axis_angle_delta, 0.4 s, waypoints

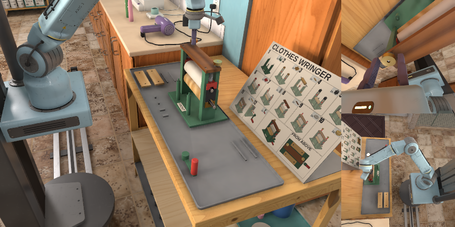R 603 -40 253, 2 0 -100, -41 -91 -1, 41. Base. Camera 176 -967 644, 28 76 -58, 94 -34 1

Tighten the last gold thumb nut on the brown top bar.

position: 0.5 0.3 0.0; rotation: 0.00 0.00 1.00 10.5; gripper: 2.0
base: 0.0 0.1 0.0
